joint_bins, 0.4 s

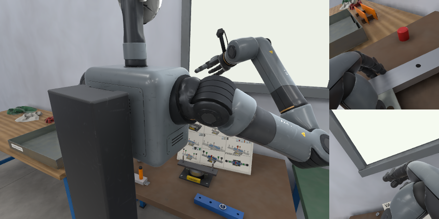R joints 32 51 4 132 -104 74 -96, 430 -37 567, 3 88 -48, 100 -5 -4, 96, tips 17 -13 122, 29 106 124, 6 107 125, -18 107 121. L joints -16 43 -26 104 -10 -78 135, 413 435 29, 31 1 -95, 3 -100 0, 82, tips 16 1 124, 28 -97 125, 6 -97 125, -13 -41 58. Torso joints 826. Base. Camera -317 -371 648, 76 57 -31, 59 -81 -1

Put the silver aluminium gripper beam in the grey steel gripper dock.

129 128 126 127 127 128 128 255 128 128 128 128 128 128 128 128 128 128 128 128 93 137 121 177 108 115 132 179 129 127 128 128 128 128 128 128 128 128 127 127 128 128 128 128
